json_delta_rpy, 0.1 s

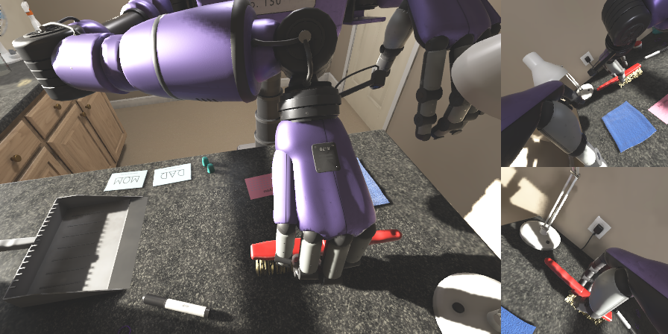R 862 -69 989, 0 -5 -100, 100 -1 0, 30, tips 28 52 218, 36 108 220, 7 107 219, -22 105 213, -48 106 191. L 645 162 1132, 0 0 -100, -100 0 0, 168, tips 26 19 216, 37 -182 218, 7 -183 219, -22 -184 213, -49 -181 180. Camera 1068 -201 1423, -71 5 -70, 14 99 -7

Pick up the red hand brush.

{"right": {"position": {"x": -16.2, "y": 3.8, "z": 10.9}, "rotation": {"roll": -0.3, "pitch": 0.0, "yaw": 3.8}, "grip": 0.09}}
